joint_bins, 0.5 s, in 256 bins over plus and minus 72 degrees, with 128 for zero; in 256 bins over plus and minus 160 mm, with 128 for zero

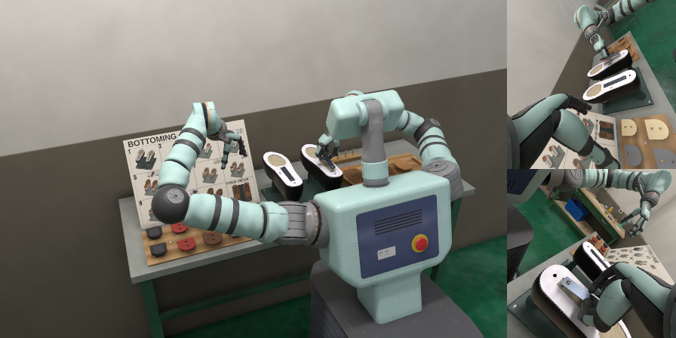R joints 94 56 -43 114 -102 92 144, 447 -39 169, 0 -1 -100, 0 100 -1, 6, tips 14 25 91, 15 49 92, 5 37 53. L joints 67 110 -18 115 -74 87 138, 435 287 249, 0 0 -100, -58 82 0, 81, tips 13 10 103, 18 -89 104, 3 -90 105. Torso joints 118. Base. Camera -710 601 913, 82 -27 -51, -33 -94 -4

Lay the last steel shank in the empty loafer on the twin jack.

128 128 128 128 128 128 128 0 128 128 128 128 128 128 128 128 128 128 128 128 128 128 128 128 255 128 128 128 128 128 128 128 128 128 128 128 128 128
